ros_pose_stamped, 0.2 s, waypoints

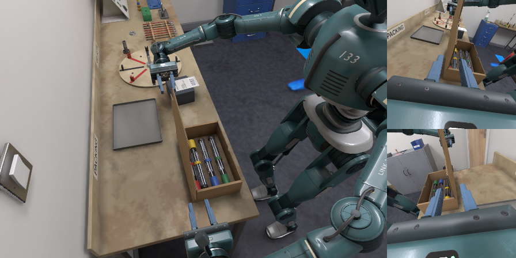R 567 -242 203, 0 98 -20, 100 0 0, 36. L 564 243 196, -1 -98 -21, -100 1 1, 34. Base. Camera 628 501 849, -13 -62 -77, -97 23 -2
right_pose: {position: {x: 0.5668, y: -0.2422, z: 0.2032}, orientation: {x: -0.549, y: -0.547, z: -0.448, w: 0.446}}
right_gripper: {position: 0.0361}
left_pose: {position: {x: 0.5641, y: 0.2426, z: 0.1955}, orientation: {x: 0.548, y: -0.550, z: 0.440, w: 0.451}}
left_gripper: {position: 0.0342}
base: {forward: 0.0000, left: 0.0000, turn_left: 0.000}

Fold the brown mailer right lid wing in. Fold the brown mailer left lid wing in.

right_pose: {position: {x: 0.5658, y: -0.2328, z: 0.2011}, orientation: {x: -0.549, y: -0.547, z: -0.448, w: 0.445}}
right_gripper: {position: 0.0371}
left_pose: {position: {x: 0.5630, y: 0.2332, z: 0.1937}, orientation: {x: 0.548, y: -0.550, z: 0.440, w: 0.451}}
base: {forward: -0.0001, left: 0.0000, turn_left: 0.000}
